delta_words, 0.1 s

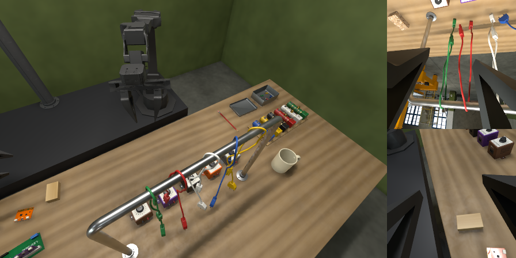R -528 566 266, 84 43 33, 40 -9 -91, 66. L -101 402 342, 10 83 -55, 99 -5 11, 48. Camera 782, 6 79 61, 100 -8 0

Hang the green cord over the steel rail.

R right 0 tipaway 0 L down 2 away 2 tipaway 0
